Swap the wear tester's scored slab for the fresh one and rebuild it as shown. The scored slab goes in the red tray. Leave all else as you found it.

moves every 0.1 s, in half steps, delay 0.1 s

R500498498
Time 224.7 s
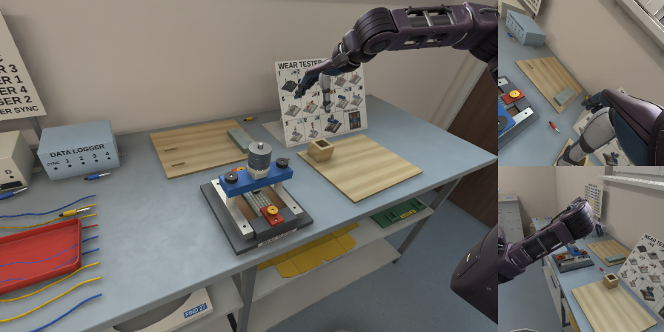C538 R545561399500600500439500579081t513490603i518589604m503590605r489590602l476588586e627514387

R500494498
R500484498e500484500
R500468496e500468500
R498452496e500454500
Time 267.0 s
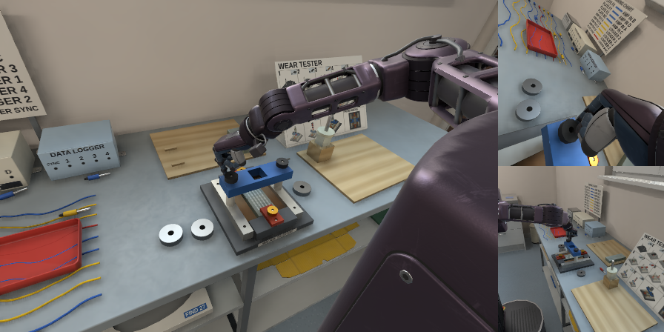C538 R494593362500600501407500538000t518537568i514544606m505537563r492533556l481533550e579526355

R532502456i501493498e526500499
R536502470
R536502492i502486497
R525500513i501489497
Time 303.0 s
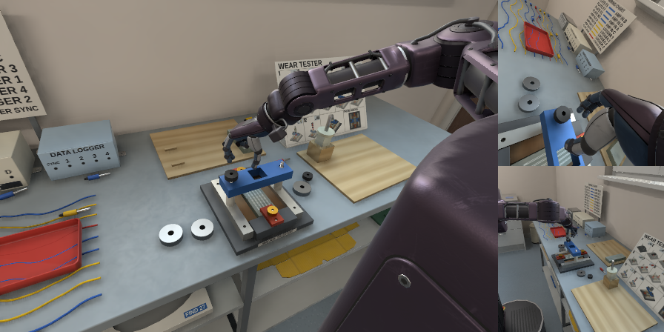C538 R501585362501600500408500540046t512510604i520569605m505569605r491534556l482533550e586519354

R487504489500496500500
hold
hold
hold
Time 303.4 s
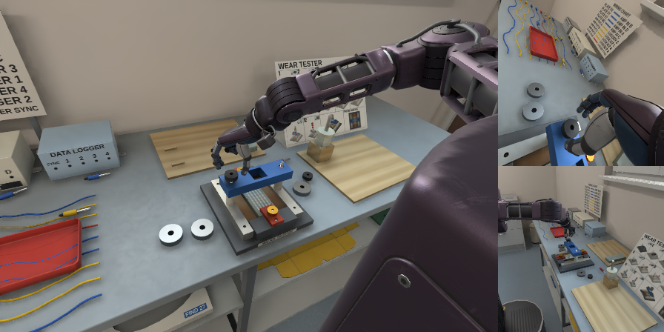C538 R497587359500600500407500537046t512510604i520569605m505569605r491534556l482533550e582520354

R500518498t500505500i500495500m501495500
R500534498
R500532498t500505500i500495500m500495500
Rt500504500i500495500m500495500
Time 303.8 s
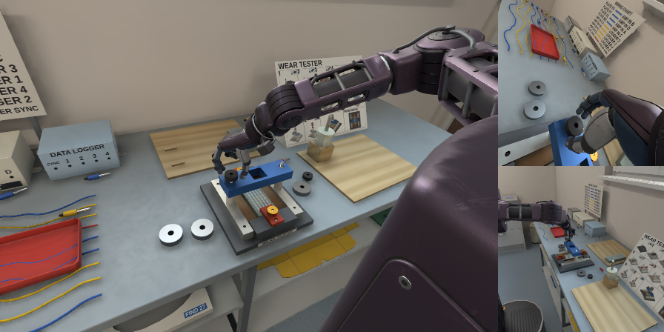C538 R497591359500600500407500537038t512514604i520564605m506564605r491534556l482533550e581522354

Rt500504500i500495500m500495500
Rt500504500i500496500m500495500
Rt500504500i500496500m500495500
Rt500502500i500495500m500495500
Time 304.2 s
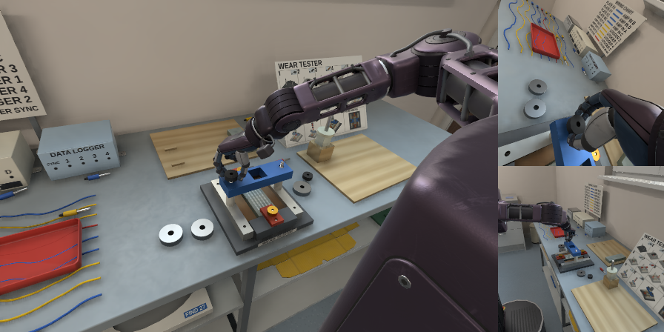C538 R497592359500600500407500537028t512518605i520559605m505559605r491534556l482533550e581523355

Rt500503500i500499500m500499500
Rt501512497i499496499m500496498r500500498l501500498
Rt502520495i499492498m499493497
Rt502521493i499490497m499491496r500500497
Rt502521494i499488497m500489496l501500498
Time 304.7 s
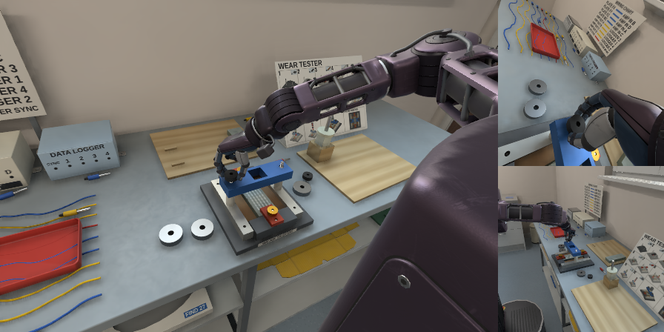C538 R497592359500600500407500537025t513520604i520558605m505557605r491534554l482533549e581523355

R500500498500492500500m500489496r500500498
R500500498500478500500r500500498l500500498
R500498498500466500500r500500498l500500498
R500496498500460500500
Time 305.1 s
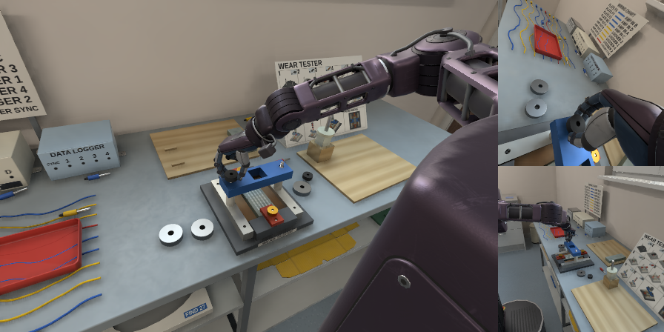C538 R497592359500600500405500531024t513520604i520558605m505557605r492534552l483533547e581522354

R500494498500458500500r500500498l500500498
R498490498500458500500
R498484498500466500500
R498478496500480500500r500501498l500501499e500494500
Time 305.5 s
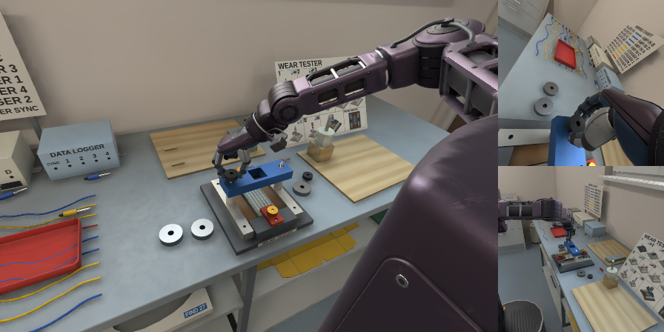C538 R497591359500600500400500505024t513521604i520558605m505557605r492534549l482533545e580519354

R492480500500500500500e498482498
R479486511500518500500
R457506524500530500500
R436528542500532500500
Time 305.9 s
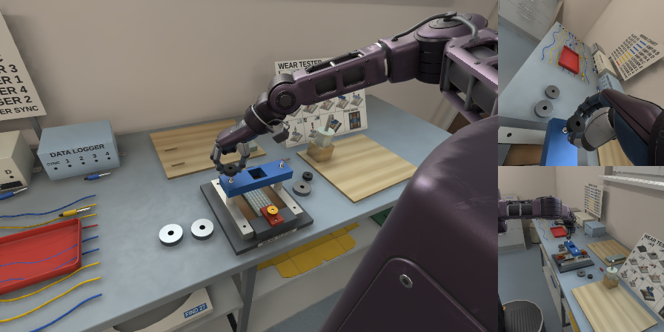C538 R496588360500600500400500501024t513521604i520558605m505557605r492534548l482534544e579517354

R423552550500534500500
R417562555502534500500
R417566555502536500500e397548490
R417564555502534500500
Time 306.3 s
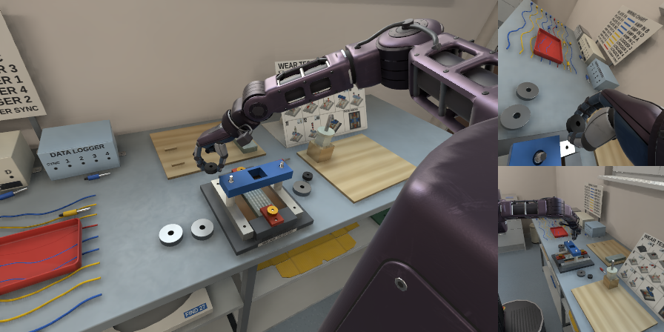C538 R482595370500600499403501523024t513521604i520558605m505557605r492534548l482534544e564522355

R421568552502536502500
R427576550502536502500e406594461
R440580539502536502500
R461576526502534500500
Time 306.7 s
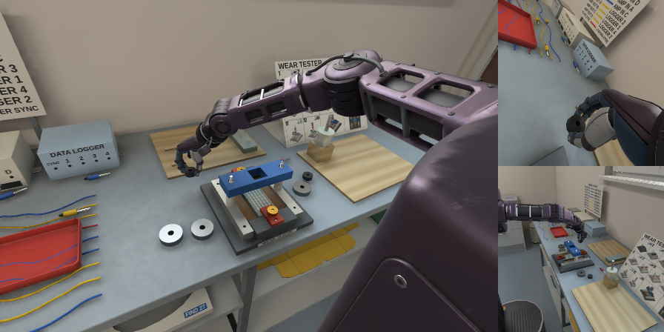C538 R467608380500600499411501545024t513521604i520558605m505557605r492534548l482534544e545535350

R479560513504528500500
R492540504
R498524500
R500514498
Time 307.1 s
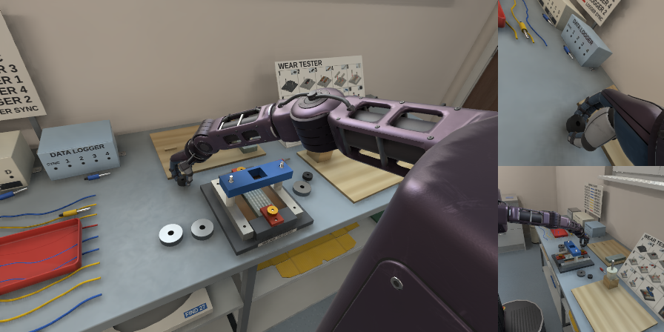C538 R462620384500600499420501560024t513521604i520558605m505557605r492534548l482534544e534547342

hold
R500504498
hold
hold
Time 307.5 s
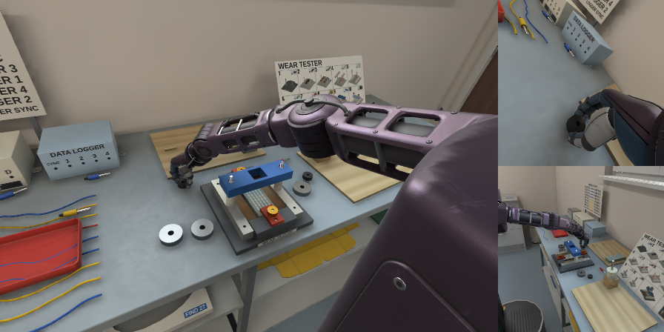C538 R462622384500600500420500560024t513520604i520558605m505556605r492534548l482534544e533548341

R500500498t501516496i499491498m500493498r500501500l500501499
Rt500505499i499497499m500498499l500501500
Rt500499500i500501500m500501500r500499500l500500501
R500498498t500497500i500503500m500503500r500499500l500499501
R500496498t500496500i500505500m500505500l500499500
R500492498t500484500i500516500m500517500r500500503l501499502
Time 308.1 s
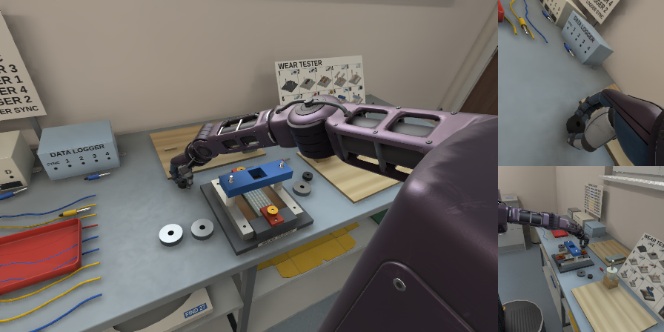C538 R462622384500600500420500560028t512518605i520560605m505558605r492534548l481534544e533548341

R500482496t500481500i500519500m500520500r500499503l501499503
R500468496500502500500r500500506
R502440498500506500500t500493500
R506412496500512500500t500498500l500500501
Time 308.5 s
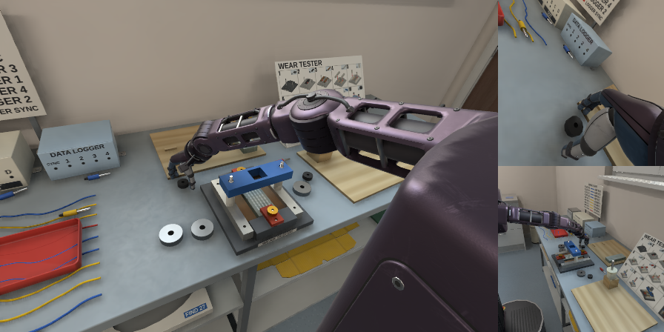C538 R462619384500600500420500560065t512501605i520578606m505578605r492533551l482533546e534546343

R520394493500518500500r500500502l500500501e546414536
R537394486500522500500l500500501
R565414476500524500500l500500501
R588436469500522500500l500500501
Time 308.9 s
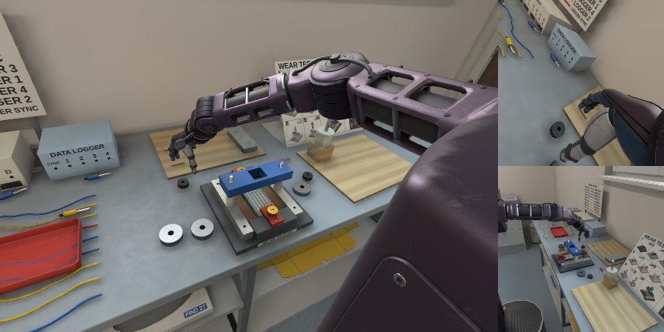C538 R465602383500600500427500568069t512498605i520580605m505580605r492534555l482533548e542531349

R606462464498520500500l500500501
R610478464498520498500l500500502
R612486464498520498500
R612490462498518498500e598480505
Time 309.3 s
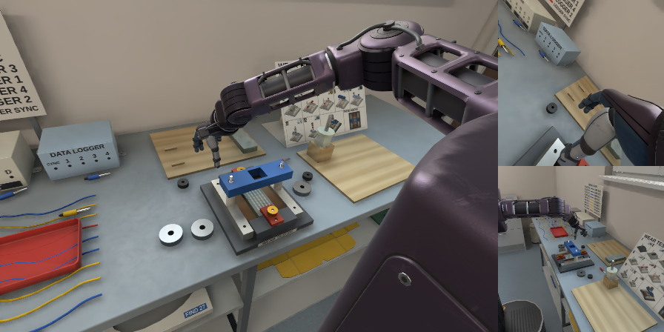C538 R483593377499600501437499578069t512498605i520580605m505580605r492534555l482533549e561521354

R612492462498516498500e598484499
R608498462498516498500e596492495
R587506471500516498500e574502494
R559516479500516498500
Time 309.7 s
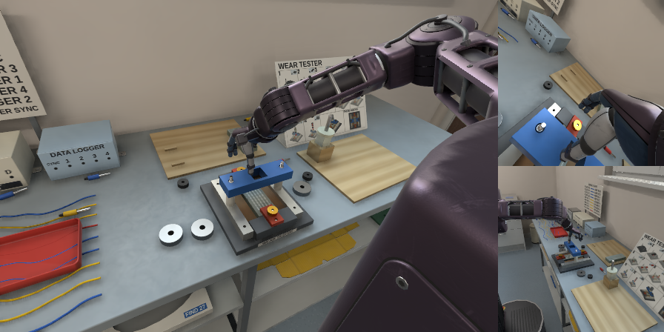C538 R505591370499600500447499585069t512498605i520580605m505580605r492534555l482533550e579518354

R529516488
hold
hold
hold
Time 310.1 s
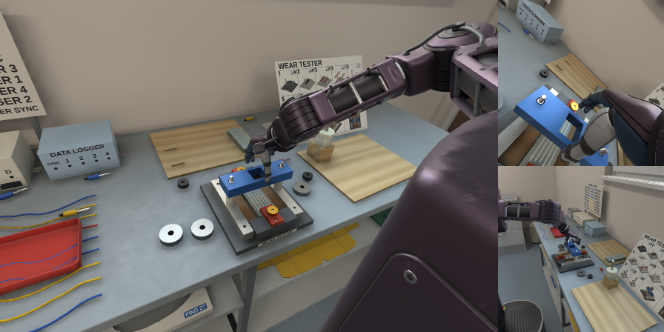C538 R513593368500600500453500588069t512498605i520580605m505580605r492534555l482533550e585520354

hold
R500518496t500503500i500496500m500495500
R500534494
R500532494t500503500i500496500m500495500
R500514498t500503500i500496500m500495500
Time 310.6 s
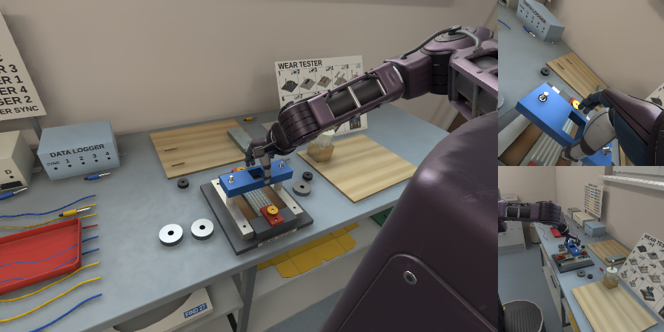C538 R513596368500600500453500588063t512501605i520577605m505576605r492534555l482533550e585522354

Rt500503500i500495500m500495500
Rt500503500i500495500m500495500
Rt500503500i500495500m500498500
Rt500503500i500495500m500501500
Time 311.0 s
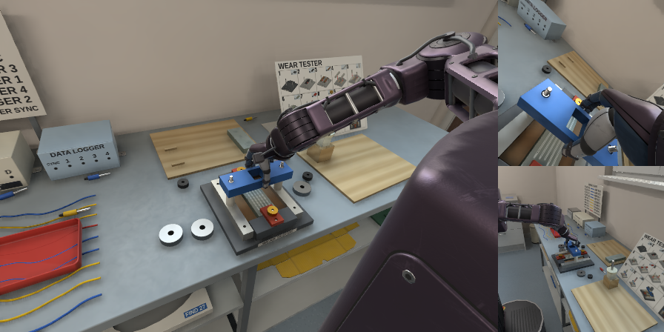C538 R513598368500600500453500588055t512504605i520572605m505571605r492534555l482533550e584523354

Rt500503500i500501500m500501500
Rt500503500
Rt501513499i499492499m500492499r500500499l501500499
Rt502528495i498483498m500484497r500500498l501500498
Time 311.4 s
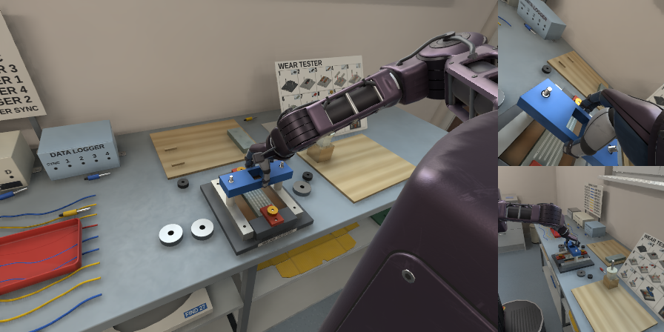C538 R513598368500600500453500588052t513507605i520572605m505572605r492534555l482533550e584523354

Rt503540488i498477496m499479494r500500497
R498496496l501500498
R498492496t504541487i498476495m499478494r500500498l500500498
R498490498r500500498l500500498
Rr500500498l500500498
